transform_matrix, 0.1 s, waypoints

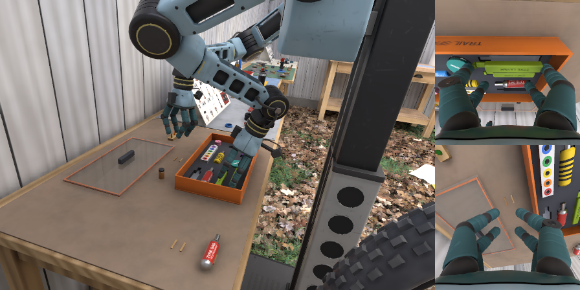R 393 12 100, 3 13 -99, -96 27 0, 25, tips 18 -20 131, 19 21 131, -19 21 131, -19 -21 131. L 191 78 50, 36 2 -93, -7 100 0, 105, tips 19 60 131, 19 -62 131, -19 -42 133, -19 40 133. Base. Camera 36 707 422, 28 -86 -42, -94 -34 8
right matrix: -0.269 -0.962 0.033 0.393 -0.953 0.271 0.133 0.012 -0.137 0.004 -0.991 0.100; gripper: 0.025; thumb: 0.018 -0.020 0.131; index: 0.019 0.021 0.131; middle: -0.019 0.021 0.131; ring: -0.019 -0.021 0.131
left matrix: -0.932 -0.065 0.356 0.191 -0.061 0.998 0.023 0.078 -0.356 0.000 -0.934 0.050; gripper: 0.105; thumb: 0.019 0.060 0.131; index: 0.019 -0.062 0.131; middle: -0.019 -0.042 0.133; ring: -0.019 0.040 0.133
base: 0.000 0.000 0.000

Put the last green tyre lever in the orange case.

right matrix: -0.255 -0.966 0.035 0.393 -0.958 0.257 0.125 0.012 -0.130 -0.002 -0.992 0.100; gripper: 0.024; index: 0.019 0.020 0.131
left matrix: -0.940 -0.061 0.335 0.192 -0.059 0.998 0.015 0.079 -0.336 -0.006 -0.942 0.048; gripper: 0.090; thumb: 0.019 0.052 0.133; index: 0.019 -0.048 0.134; middle: -0.019 -0.045 0.133; ring: -0.019 0.043 0.133
